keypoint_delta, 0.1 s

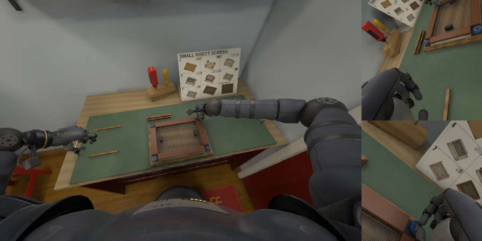R 108 584 436, 0 100 0, -19 0 98, 0, tips 18 34 107, 19 54 109, 7 44 68, -10 41 61, -22 40 55. L -404 499 212, 0 100 0, -67 0 -74, 8, tips 17 -31 106, 18 -64 108, 6 -44 74, -10 -40 66, -22 -39 59. Base. Head 0 55. Camera 1456, 0 82 57, 100 0 0

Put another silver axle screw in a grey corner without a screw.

R500502500t501503499i501497499m500500501r500500501l500500500 L500500500503500503497500497i500500500m500500500r500500499l500500500 B500500500
